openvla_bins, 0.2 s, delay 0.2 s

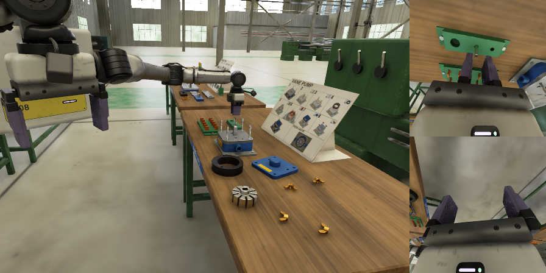R -206 -13 369, -2 93 36, -72 23 -66, 94. L 161 -128 1319, -3 93 35, 19 35 -92, 22. Camera 1256, 2 -93 -36

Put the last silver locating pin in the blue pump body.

128 128 128 128 128 128 255 127 133 130 128 128 128 59
